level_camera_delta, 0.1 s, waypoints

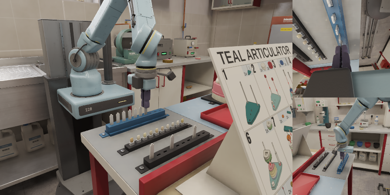R -1 217 590, 0 100 0, -61 0 79, 2. Base. Camera 283, 0 32 95, 100 -1 0

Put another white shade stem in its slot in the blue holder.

R500509500500499499498 B500500500
